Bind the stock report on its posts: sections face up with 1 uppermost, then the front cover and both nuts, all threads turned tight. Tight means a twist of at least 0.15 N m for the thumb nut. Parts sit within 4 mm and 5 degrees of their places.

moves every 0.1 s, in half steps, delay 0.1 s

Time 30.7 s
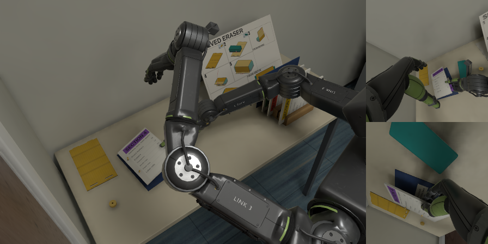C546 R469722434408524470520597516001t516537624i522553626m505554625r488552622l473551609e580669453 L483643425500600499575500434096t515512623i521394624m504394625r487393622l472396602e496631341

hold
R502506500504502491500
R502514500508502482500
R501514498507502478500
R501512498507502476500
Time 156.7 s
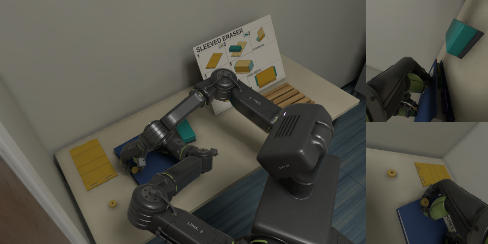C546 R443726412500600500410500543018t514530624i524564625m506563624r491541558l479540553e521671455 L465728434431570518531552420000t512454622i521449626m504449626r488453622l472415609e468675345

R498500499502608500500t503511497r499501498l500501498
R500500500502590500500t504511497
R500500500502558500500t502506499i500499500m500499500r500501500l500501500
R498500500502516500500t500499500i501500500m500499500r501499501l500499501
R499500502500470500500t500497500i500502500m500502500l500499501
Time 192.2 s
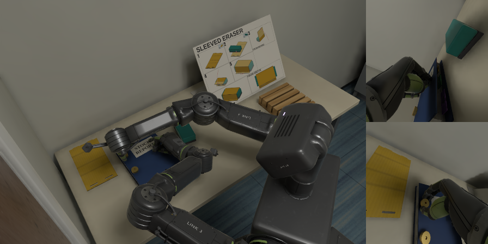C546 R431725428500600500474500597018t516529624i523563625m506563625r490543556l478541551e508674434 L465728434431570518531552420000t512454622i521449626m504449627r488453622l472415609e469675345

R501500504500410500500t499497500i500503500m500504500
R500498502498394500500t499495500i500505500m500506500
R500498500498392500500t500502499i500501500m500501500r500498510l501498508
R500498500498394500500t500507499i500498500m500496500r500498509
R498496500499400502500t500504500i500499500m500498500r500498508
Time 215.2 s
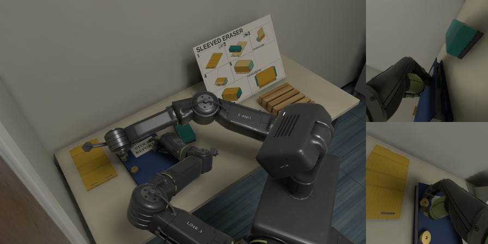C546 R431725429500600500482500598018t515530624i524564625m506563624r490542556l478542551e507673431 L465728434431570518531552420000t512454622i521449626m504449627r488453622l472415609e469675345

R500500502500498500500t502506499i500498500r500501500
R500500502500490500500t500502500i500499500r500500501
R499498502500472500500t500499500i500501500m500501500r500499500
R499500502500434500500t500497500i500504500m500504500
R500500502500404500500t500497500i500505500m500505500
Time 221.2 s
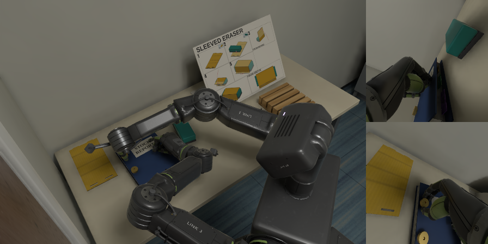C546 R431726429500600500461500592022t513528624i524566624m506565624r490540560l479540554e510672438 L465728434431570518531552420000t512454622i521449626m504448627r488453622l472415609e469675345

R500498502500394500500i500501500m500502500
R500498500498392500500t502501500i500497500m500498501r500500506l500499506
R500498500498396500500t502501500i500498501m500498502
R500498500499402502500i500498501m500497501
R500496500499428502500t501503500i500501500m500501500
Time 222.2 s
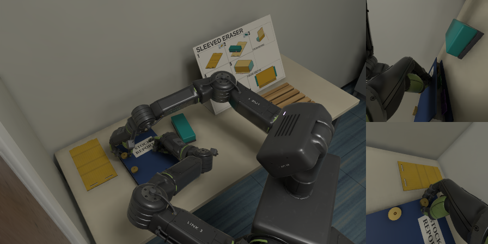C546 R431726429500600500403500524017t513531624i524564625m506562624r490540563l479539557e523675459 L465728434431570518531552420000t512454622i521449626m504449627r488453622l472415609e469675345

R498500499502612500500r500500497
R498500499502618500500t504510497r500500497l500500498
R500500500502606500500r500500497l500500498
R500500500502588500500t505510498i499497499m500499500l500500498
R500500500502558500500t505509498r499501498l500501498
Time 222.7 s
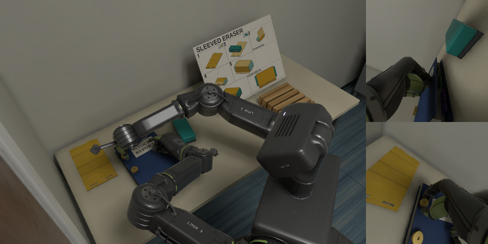C546 R431725429500600499471501596017t513530624i524564625m506562624r491540559l479539553e509673435 L465728434431570518531552420000t512454622i521449626m504448627r488453622l472415609e469675345

R500500500502526500500
hold
Rt504508498m500499500r500501499l500501499
hold
R499500502502496501500t502504500i500498500m500499500
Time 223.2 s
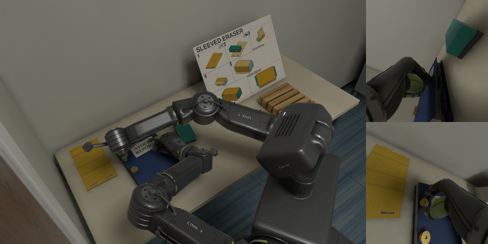C546 R431725429500600500482500598017t514530624i523564625m506562625r490541557l478541551e507674432 L465728434431570518531552420000t512454622i521449626m504448627r488453622l472415609e469675345

R497500503502488501500t500499500i500501500m500501500r500499501l500499501
R497500503500458500500t500498500i500503500m500503500
R497500503498422500500t500496500i500505500m500505500
R500498502498400500500i500503500m500504500
R502498501500392502500t501500500i500500501m500501501r500500502l501500502
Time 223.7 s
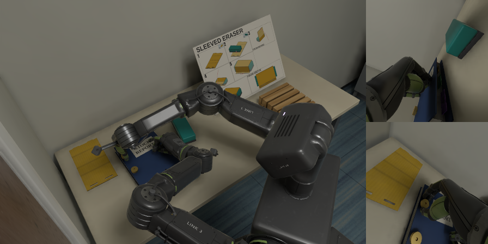C546 R430726429501600500435501576026t514526625i523568625m506566625r490540558l478540552e514672446 L465728434431570518531552420000t512454622i521449626m504449627r488453622l472415609e469675345

R502498500499394502500t501505499i500499500m500499500r500500508l501499507
R500498498498400500500t502509498i500497499m500497499r500500506l501499505
R500498498499416502500t501513497i500495498m500495498r500501501l500500501
R498498500499446502500t501512497r500500497l501500497
R498498500500482502500r500500497
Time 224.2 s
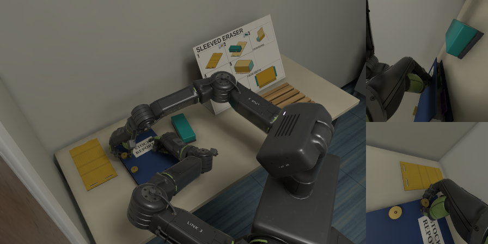C546 R431726429500600500400500508019t516530624i523565624m506564624r490540563l479539557e523676459 L465728434431570518531552420000t512454622i521449626m504449627r488453622l472415609e469675345

R498498500500526500500r500500497l501501498
R498498500500564498500r500500497l500501498
R498498500500592500500l500500498
R498498500502608500500r500501497l500500498
R499500502502616500500m500497499l500501498
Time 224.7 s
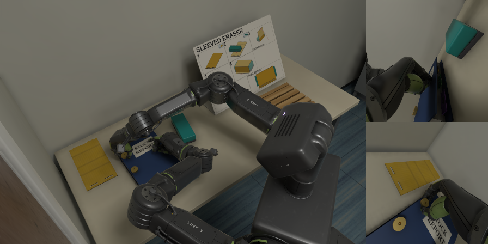C546 R431726429501600499420501560018t515531624i524564624m506564624r490540558l479540553e518672451 L465728434431570518531552420000t512454622i521449626m504449627r488453622l472415609e469675345

R499498502504614499500
R499498502504596499500i499499500r499501499
R500498502502570500500t501507498m500498499
R501498504502528501500t501502500i500499500m500499500r500500501
R501498504502484501500t501498500i501501500m500501500r501499500
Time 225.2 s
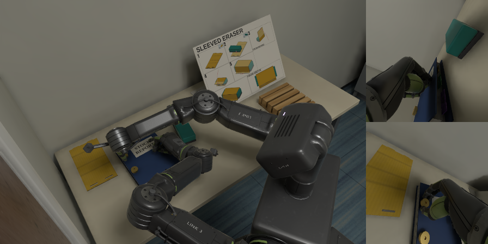C546 R430726428500600500477500597019t515530624i523564624m506564624r490541557l479541551e507674433 L465728434431570518531552420000t512454622i521449626m504448627r488453622l472415609e469675345

R501498506500438500500t500497500i501504500m500503500
R501498504500408500500i500503500
R502498501500394500500i499500500
R502498500498392500500i500498501m500497501r499500509l500498508
R500498498499396502500m500497501
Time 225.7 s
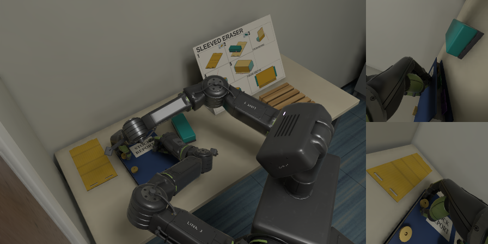C546 R431726429501600500414501551024t515527624i523566625m506566625r491540558l479540553e519672453 L465728434431570518531552420000t512454622i521449626m504449627r488453622l472415609e469675345

R500496498499404502500t500499501i500498501
R500496498499432502500t501503500i499500500m500500499
R500498500499470502500t501509499i499498499m500498499r500500499l501501499
R500500500500514500500t500504500i500499500m500499500r500500501l501500500
R500500500500554498500t500503499i500498500r500499500
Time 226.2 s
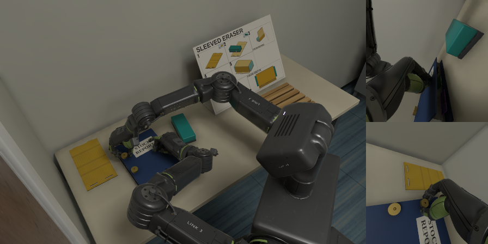C546 R431726429500600500400500505020t515529624i523564625m506563624r490541565l479539559e524677460 L465728434431570518531552420000t512454622i521449626m504449627r488453622l472415609e469675345

R500500498500584498500t500507498i500496499m500497499r500500498l500500499
R500500498502602500500t502511497i499494498m500496498l500500497
R500500498502612500500r500500497l501500497
R498498500502612500500m500496499r500500497l501501497
R500498500502598500500t504511497r500500497
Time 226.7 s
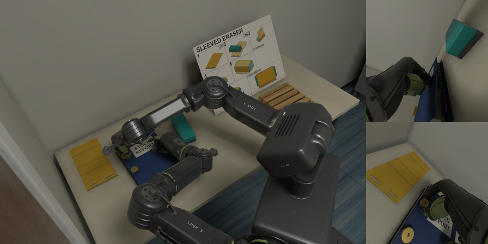C546 R431726429500600499447501585018t513529624i523563625m506561624r490540562l479539556e512672443 L465728434431570518531552420000t512454622i521449626m504449627r488453622l472415609e469675345

R500498498502578500500t504509498m500498500l500500498
Rt502503500i500499500m500499500r500500501l500499500e478520456
R500498500502496500500t500499500i500501500m500501499r500500502l500499501
R499498502500448500500t500497500i500503500m500503499l500500502
R499500502500412500500t500496500i500504500m500505500
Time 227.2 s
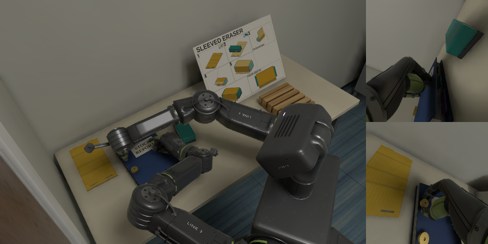C546 R430725429500600500463500593021t513527624i523564625m506563624r490540562l479539556e510674438 L465728434431570518531552420000t512454622i521449626m504448627r488453622l472415609e469675345

R500500502498396500500
R502498500498390500500t502502500i501498500m500499501r500500504l500500504
R501498498500392500500t502506499i500499500m500499500r500500503l500500503
R501498498500398500500t502510498i500497499m500497499r500501500l500500501
R500498498499424502500t501501500i500501500m500501500r500500501l500500501
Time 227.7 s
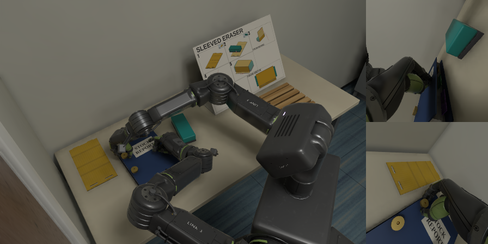C546 R431726429501600501402501521021t515529624i524565625m506564624r490540565l478539559e522676458 L465728434431570518531552420000t512454622i521449626m504449627r488453622l472415609e469675345

R498498500499456502500t501503500i500499500m500499500l501500500
R498498500498500500500t500507499i500498500m500497500r500500499l501500498
R500500500500542500500t500511497i499496499m500495499r500500497
R500500498500576500500
R500500500500598498500t502511497i499495499m500496499r500500497l501500497
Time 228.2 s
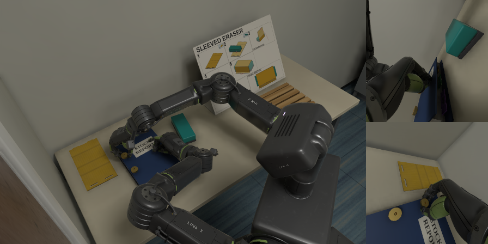C546 R431726429500600500403500524018t515530624i523564625m506563625r490540563l479539557e523677459 L465728434431570518531552420000t512454622i521449626m504449627r488453622l472415609e469675345

R498500500501610498500r500500497
R498500500502616500500
R500500500502606500500i500496499r500500497l500500498
R500500500502588500500t502510498i500497500
R500500502502552500500t501505499i500499500m500498499r500500499
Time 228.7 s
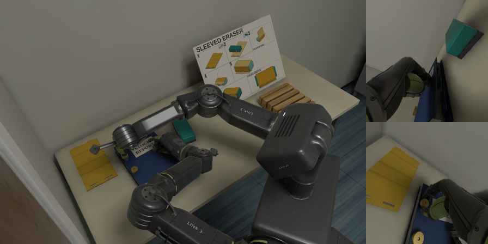C546 R431725429500600499471501596018t514529624i524563625m506562625r491540559l479539553e508674435 L465728434431570518531552420000t512454622i521449626m504449627r488453622l472415609e469675345

R500500502502510500500t501500500i499500500m500500499r500500502l500500501
R500500502502464500500t501498500i500503500m500502500r500500502
R500500502500422500500t501496500i500505500m500505500
R500500502498400500500t500497500i500504500
R502498500498392500500t499500500i500500501m500501501r500500502l500500502
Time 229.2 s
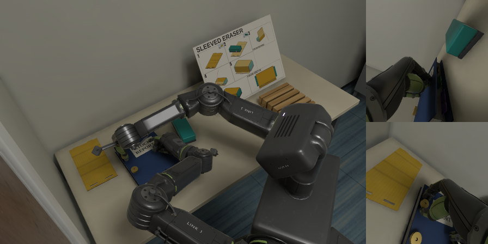C546 R430726429500600500435500576026t515525624i523567625m507566624r491540561l479539554e514673446 L465728434431570518531552420000t512454622i521449626m504449627r488453622l472415609e469675345

R501498498500392500500t500504499i500499500r499500505l500500505
R501498498498396500500t501509499i500497500m500497500r499501503l500500503
R500498498499414502500t501513497i500495498m500495498r499501499l500501499
R498498500499446502500r500500497l501500497
R498498500498488500500m500496499r500500497l501501498
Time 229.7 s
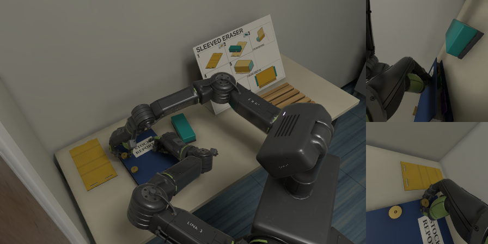C546 R431726429500600501400500507018t516530624i523564625m507563624r490541563l478540557e523677460 L465728434431570518531552420000t512454622i521449626m504449627r488453622l472415609e469675345

R498498500500532500500t500510498r500500497l501501498
R498498500500566500500l500501498
R498500500500592500500r500501497l500500498
R498500500502608500500r500501497l500500498
R499500502502616500500l500501498
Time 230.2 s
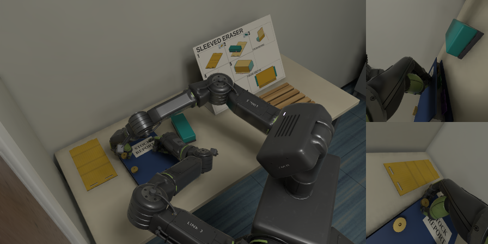C546 R431726429500600500421500562018t515530624i524564624m507563625r490541558l478541553e517673451 L465728434431570518531552420000t512454622i521449626m504449627r488453622l472415609e469675345

R499500502502612500500t501510497i499498500r500501498l500501498
R500500502502594500500
R500500502502568500500r500501499
R500500502502536500500r500501499
hold
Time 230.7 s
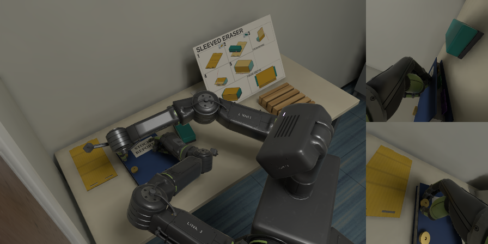C546 R430726428500600500480500598018t515530624i523563625m507563625r490542556l478542551e508675433 L465728434431570518531552420000t512454622i521449626m504448627r488453622l472415609e469675345

Rt502510497
hold
R503500503500498500500t501506499i500499500m500498499
R503500503500490500500t500501500i500499500m500499500
R501500506500470500500t500498500i500502500m500502500
R501500504500434500500t499497500i500504500m500504500
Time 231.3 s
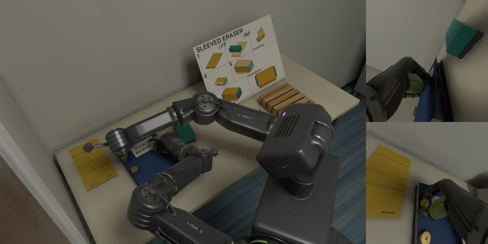C546 R431726429500600500475500597019t515529624i523564625m507563625r490543556l478542551e509674435 L465728434431570518531552420000t512454622i521449626m504448627r488453622l472415609e469675345

R500500502500404500500t499497500m500505500
R502498501498392500500i500502500
R502498501498392500500t499502500i500501501m500500501r500498510l501497508
R500498498498396500500t500507499i500499500m499497500r500498509l501498508
R498498499498406500500t501511498i500496499m499495499r500499504l501499504
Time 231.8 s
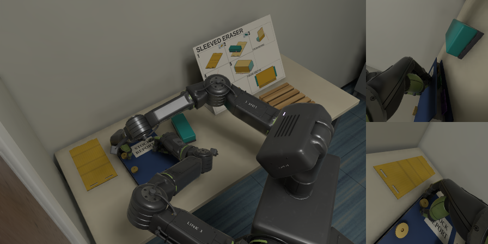C546 R431726429501600500409500540026t515527624i523568625m507568625r490541561l479539555e521675457 L465728434431570518531552420000t512454622i521449626m504449627r488453622l472415609e468675345

R498498499499436502500t500501500i500499500m500499500r500500503l500500502
R498498500500474502500t500504499i500498500m500499500r500500501
R498498500500518500500t500508498i500497500m500498499r500500499l500500499
R500500500500556500500t500511497m500497498r500500497
R500500500500586500500t500511497i500496499m500496499l501501497
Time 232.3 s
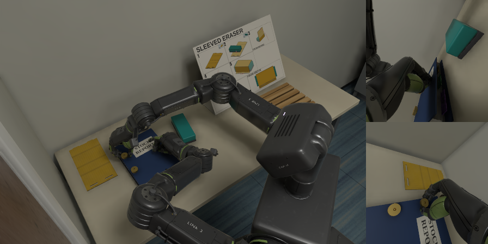C546 R431726429500600500401500516019t516529624i524564625m506563624r490541564l479539558e523676459 L465728434431570518531552420000t512454622i521449626m504449627r488453622l472415609e469675345

R500500500500606500500i499496499r500500497l501501498
R500500502502614500500t502510498r500500497l501501498
R500500502502614500500t503510498l500500498
R500500502502600500500r500500497l500500498
R500500502501576498500t502508498i500498499m500499499
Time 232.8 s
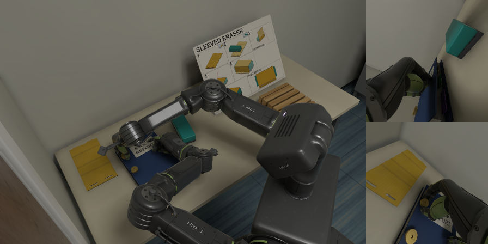C546 R431726429500600500456500590018t514530624i523563625m506562624r490540560l479540554e510674438 L465728434431570518531552420000t512454622i521449626m504448627r488453622l472415609e469675345

R500500502501536498500t501503499i500499500m500499500r500501500l500500501
R500500502502494500500t500499500i500501500m500501500r500500502
R501500504500446500500t500497500i500504500m500503500
R501500504500410500500t500496500i500505500m500505500
R500500502498394500500i500503500
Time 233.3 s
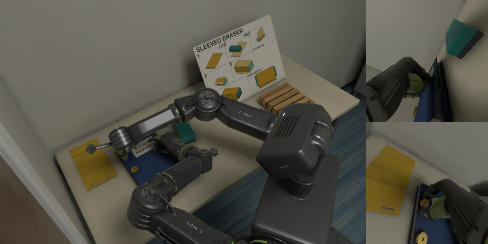C546 R431726429501600500453500588023t515527624i524566625m506564624r491541560l479540555e513673444 L465728434431570518531552420000t512454622i521449626m504448627r488453622l472415609e469675345

R502500500498392500500t500501500i500497501m500498501r499500506l500499505
R500498498499394502500t501506499i500499500m500499500r499500505l500499504
R499498496499400502500t501510498i500497499m500497499r500500502l500500501
R500500498499426502500t501513497i499496498m500496498r500500497l501500497
R498498500500460500500m500496499l501501497
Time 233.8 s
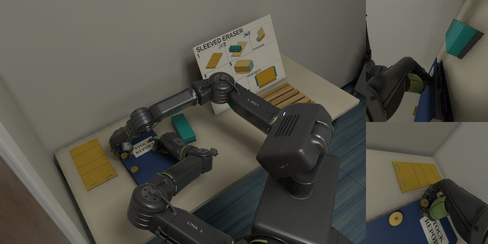C546 R431726429500600500401500512020t516529624i524565624m506564624r490540564l478539558e524677460 L465728434431570518531552420000t512454622i521449626m504449627r488453622l472415609e469675345

R498498500500506500500r500500497l501501498
R498498500500548500500m500498500r500500497l501501498
R500500500500580500500i500498500l500500498
R500500500500600500500r500501497l500500498
R499500502500612500500i500497500m500497499r500501497l500500498
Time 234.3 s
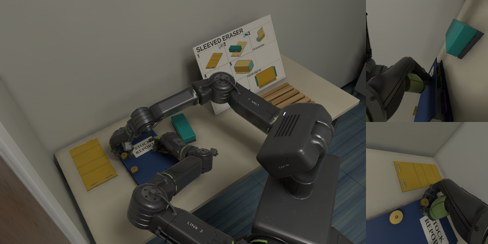C546 R431726429500600500409500543018t515531623i523565624m506563624r490540560l479540554e519674454 L465728434431570518531552420000t512454622i521449626m504449627r488453622l472415609e469675345

R499500502501618498500l500501498
R500500502502606500500t502510498r500501498
R500500502502586500500l500501499
R502500501502554500500t504511497r499501499l500501499
R502500501502524500500t504511497r499501499
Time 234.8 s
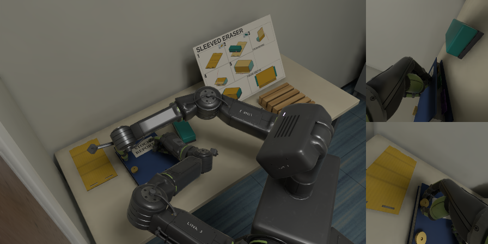C546 R431726429500600499477500597018t514530624i524563625m506563624r490542556l478541551e507675433 L465728434431570518531552420000t512454622i521449626m504448627r488453622l472415609e469675345

hold
hold
R501500504500474500500t502507498i499498499m500498499
R499500506500442500500t500502500i500499500m500499500
R499500506500414500500t499499500i500501500m500502500
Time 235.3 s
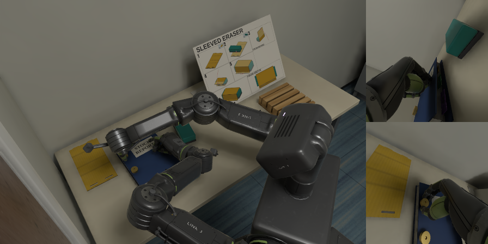C546 R431726429500600500468500595018t516530624i523564625m506562624r490542556l478542551e510673438 L465728434431570518531552420000t512454622i521449626m504448627r488453622l472415609e469675345

R499500504500394500500t498497500i500504500m500504500
R500500502498388500500t498496499i500506500m500507500r500499501l500499501
R500500500498390500500t498495500m500506501r500499504l501498503
R500500498499404502500t499495500i500503501r500499503l501497504
R500498498499424502500t500498501i500502501m500502501r500499506l501499505
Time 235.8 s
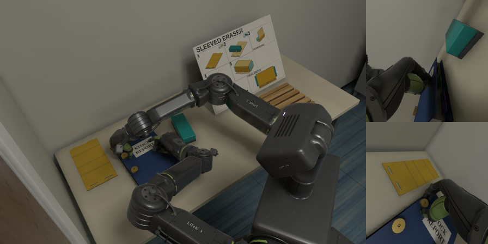C546 R430726429501600500404501527030t515524624i524569625m506569625r490541558l478540553e523676459 L465728434431570518531552420000t512454622i521449626m504449627r488453622l472415609e469675345

R500498500500456502500r500499505l500499503
R498498500500484502500r500500504
Rr500500502l500500502
Rr500500502
R501500498r500500502
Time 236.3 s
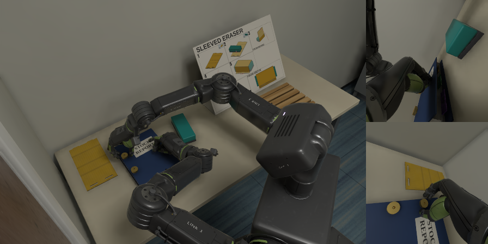C546 R430726429500600501400500500033t515522625i524571626m506571625r490540565l478539558e524678461 L465728434431570518531552420000t512454622i521449626m504449627r488453622l472415609e469675345

Rl501500502
hold
hold
Rt501500499
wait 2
R501500498
R502500500500500498500
Rt500500501
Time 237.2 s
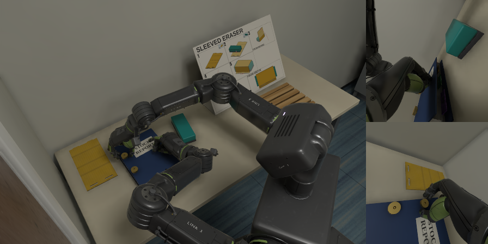C546 R430726429500600500400500500033t515523624i524571626m506571625r490540566l479539560e524678461 L465728434431570518531552420000t512454622i521449626m504449627r488453622l472415609e469675345

R500500500500500500500
Rt500503500i500494499m500496500
Rt500505500i500494500m500495500
Rt500506500i500494500m500495500
Ri500496500m500495500
Rt500506500i500494500m500495500
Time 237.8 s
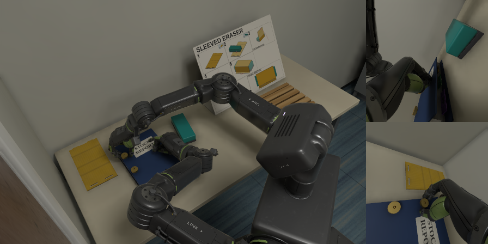C546 R431726429500600500400500500024t515526625i524565626m506566625r490540566l479539560e524678461 L465728434431570518531552420000t512454622i521449626m504449627r488453622l472415609e469675345

R500502498t500506500i500499500m500495500
Rt500506500m500495500
Rt500506498i499495498m500498499
Rt501515495i499490497m500494497r500500498l500500498
Rt502524491i498486496m499490495r500500497
R500502498500502500500t503527490i498485495m499489494l501500497
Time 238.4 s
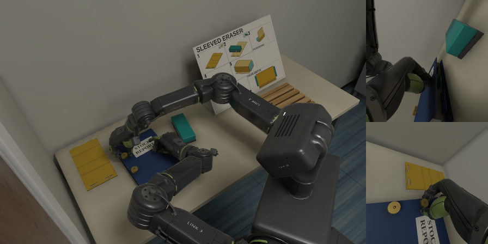C546 R430726429500600500400500500017t515529624i524563625m506561625r490540565l479539559e524678461 L465728434431570518531552420000t512454622i521449626m504449627r488453622l472415609e469675345

R500500500500514500500m499489495r500500497
R500500500500528500500i497485495m500490496r500500497l501501498
R502500500500544500500m500491496l501500498
R502502500502556500500t506525491r500500497l500500498
R500502502502560500500
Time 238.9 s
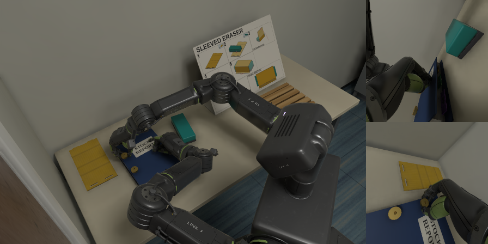C546 R431726429500600499403500525015t511531624i525562626m506561625r490540561l479540555e522675458 L465728434431570518531552420000t512454622i521449626m504449627r488453622l472415609e469675345

R501502504502560500500t509525491m500488495r500501497l500500498 L499518496
R501502506502544500500
R504502507501526498500t511525491m500486494r500501498l500501498
R500498502500490500500
hold
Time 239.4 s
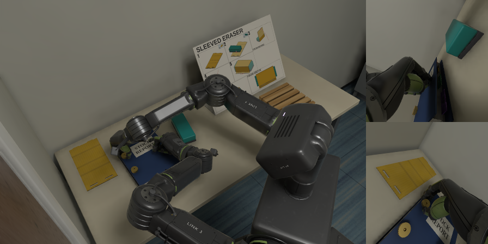C546 R430726428499600500418499557015t510531624i526560626m506564625r490541558l478540552e519674453 L465728434431570518531552420000t512454622i521449626m504448627r488453622l472415609e469675345

Rt511525491m499485494r500501499l500501499
hold
hold
Rt511525491i496486494r499501499
hold
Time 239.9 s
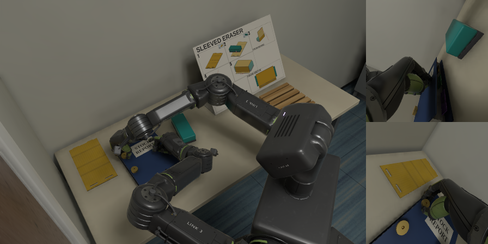C546 R430726428499600500414499551015t513531624i525561626m505562625r490542556l478541551e519674454 L465728434431570518531552420000t512454622i521449626m504449627r488453622l472415609e469675345

Rt505513496i498493497m501493497
Rt499500500i499500500m500500501r501499500
Rt498498500i500503501m500503500
R500498498t498497500i500505500m499505500
Rt500493500i500511500m500510500r500499502l500499501
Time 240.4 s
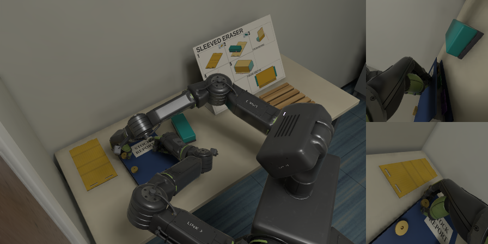C546 R430726429499600500414499551020t513528624i525562626m505564625r491542556l478541551e519674454 L465728434431570518531552420000t512454622i521449626m504449627r488453622l472415609e468675345

Rt501493499i499511499m501507500r500499503l501497503
Rt502496500i499506500m501503500r499499507l501498505
Ri499501500m501500500l500499503
R501498498l500500502
Ri500499500r500501503l500500502
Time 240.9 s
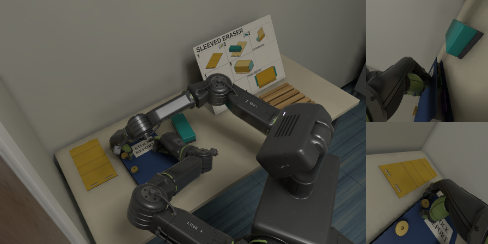C546 R430726429499600500414499551034t515522624i524572625m506571625r490540563l478539556e519674454 L465728434431570518531552420000t512454622i521449626m504449627r488453622l472415609e469675345

R500496502500492500500i500499500r500500502
R502496508501476498500r500500502l501500502
R502498508501458498500l501500502
R500500502500444498500r500500501
R500498500498444500500
